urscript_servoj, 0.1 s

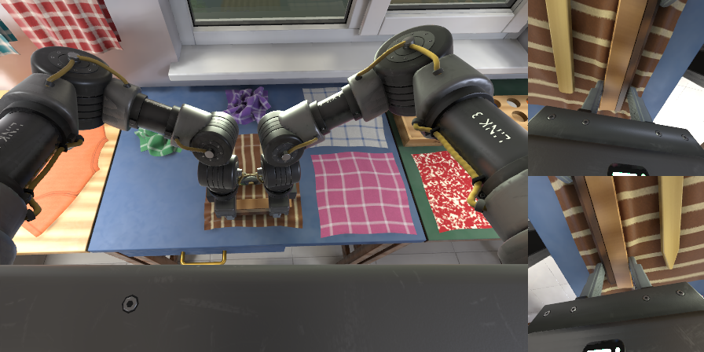R joints 80 -1 -122 101 -61 -16 97, 382 -34 797, 0 0 -100, 100 5 0, 43. L joints 75 10 -116 107 -67 -22 98, 376 93 797, 0 0 -100, -100 -5 0, 43. Torso joints 797. Base. Head 0 62. Camera 114 0 1474, 47 0 -88, 0 -100 0
servoj([1.3894, -0.0125, -2.1220, 1.7548, -1.0603, -0.2768, 1.7002]) # right
rq_move(155) # right
servoj([1.3133, 0.1816, -2.0163, 1.8706, -1.1711, -0.3836, 1.7140]) # left
rq_move(155) # left
set_torso([0.797])
set_base([0.000, 0.000, 0.0000])
set_head([-0.0015, 1.0811])

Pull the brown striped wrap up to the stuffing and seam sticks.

servoj([1.3910, -0.0122, -2.1212, 1.7548, -1.0609, -0.2760, 1.7000]) # right
rq_move(162) # right
servoj([1.3140, 0.1820, -2.0159, 1.8694, -1.1707, -0.3831, 1.7125]) # left
rq_move(162) # left
set_head([-0.0042, 1.0815])
